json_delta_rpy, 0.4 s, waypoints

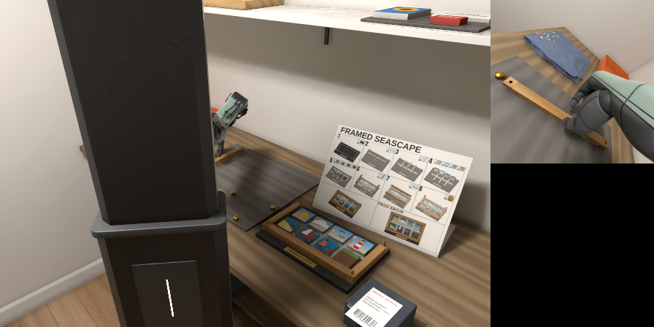R 671 -90 73, -1 0 -100, 73 69 -1, 16, tips 20 31 149, 20 81 150, 8 52 90, -13 48 79. Base. Camera -776 -137 782, 88 -5 -47, -7 -100 -3

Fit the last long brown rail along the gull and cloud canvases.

{"arm": {"position": {"x": 0.7, "y": -0.9, "z": -26.2}, "rotation": {"roll": 0.0, "pitch": -0.3, "yaw": 0.0}, "thumb": {"thumb_x": -0.1, "thumb_y": 0.1, "thumb_z": 0.0}, "index": {"index_x": 0.1, "index_y": 0.2, "index_z": 0.2}, "middle": {"middle_x": -0.1, "middle_y": -0.1, "middle_z": 0.0}, "ring": {"ring_x": 0.0, "ring_y": -0.1, "ring_z": -0.4}}, "base": {"forward": 0.0, "left": 0.1, "turn_left": 0.0}}
